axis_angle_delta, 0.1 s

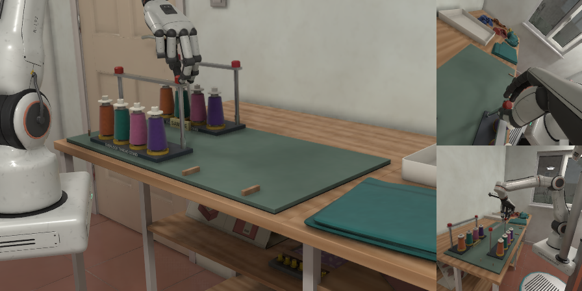R 426 325 222, 0 0 -100, 40 -92 0, 31, tips 29 40 176, 34 93 177, 8 93 177, -14 57 85, -31 57 77. Base. Camera 281 -1173 466, 15 95 -28, 99 -16 -3

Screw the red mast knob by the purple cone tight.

position: -0.3 -0.2 0.1; rotation: 0.00 0.00 1.00 26.0; gripper: 3.3; thumb: -1.0 -0.2 0.0; index: 0.0 0.0 0.0; middle: 0.1 0.0 0.1; ring: 0.0 -0.1 0.3; little: 0.0 0.0 0.4
base: 0.0 0.0 0.0
